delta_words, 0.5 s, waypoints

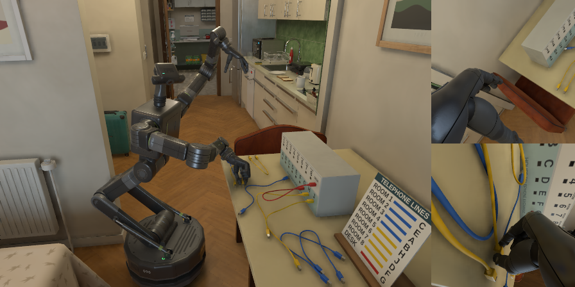R 121 753 1235, 2 66 -75, 100 0 2, 2, tips 15 34 125, 16 58 126, 6 43 74, -10 40 66, -22 39 59. L 108 291 1681, 0 100 0, -96 0 27, 96, tips 15 12 123, 21 -106 124, 4 -106 125, -13 -107 122, -28 -104 102. Base. Camera 1557, -1 40 92, 100 2 0

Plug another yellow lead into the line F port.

R right 0 tipaway 0 close 2t503526488i505474487m500500495r500500495l501500497 L right 0 tipaway 0 B500500500
